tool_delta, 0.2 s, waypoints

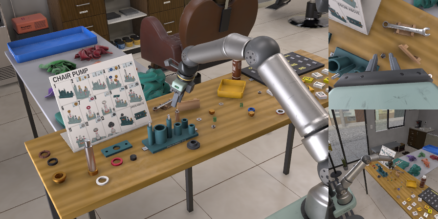R 3 771 1370, -29 94 17, 49 0 87, 33. Base. Camera 861, -3 51 86, 100 6 0

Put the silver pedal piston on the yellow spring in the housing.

R500500501500500500500 B500500500
